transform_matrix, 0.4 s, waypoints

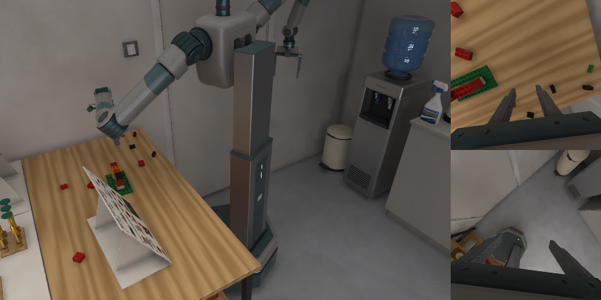R -42 -538 326, 0 0 -100, -95 -31 0, 128. L 507 330 123, -7 -6 -100, 73 -69 -1, 54. Base. Camera -820 1315 1030, 46 -71 -53, -84 -55 0
right matrix: 0.308 -0.951 0.003 -0.042 -0.951 -0.308 0.002 -0.538 -0.001 -0.003 -1.000 0.326; gripper: 0.128
left matrix: 0.685 0.726 -0.067 0.507 0.723 -0.688 -0.062 0.330 -0.091 -0.006 -0.996 0.123; gripper: 0.054
base: 0.000 0.000 0.000

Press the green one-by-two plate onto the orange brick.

right matrix: 0.308 -0.952 0.004 -0.042 -0.952 -0.308 0.001 -0.538 0.000 -0.004 -1.000 0.326
left matrix: 0.134 0.991 -0.019 0.585 0.983 -0.135 -0.121 0.255 -0.123 -0.003 -0.992 0.097
